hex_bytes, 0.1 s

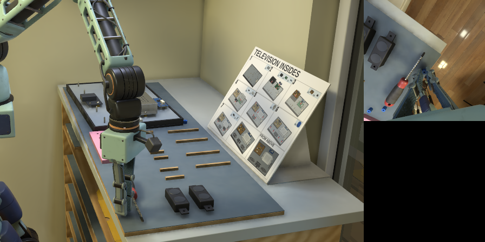R -103 604 1077, 0 100 0, -37 0 -93, 12. Base. Camera 644, 1 35 94, 100 -4 0

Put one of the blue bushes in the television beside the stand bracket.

7F27E47657FF8027F2F1F800800800
